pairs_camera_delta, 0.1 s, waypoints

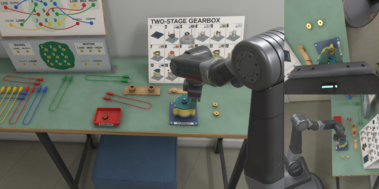R 204 37 1021, 7 70 71, -25 70 -66, 19. Base. Camera 861, -8 -70 -71

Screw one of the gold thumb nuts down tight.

position x=+0 y=+0 z=+0 rotation rx=+2.4 ry=+21.1 rz=+21.2 grip=-19 | base forward=+1 left=+0 turn_left=+0.0
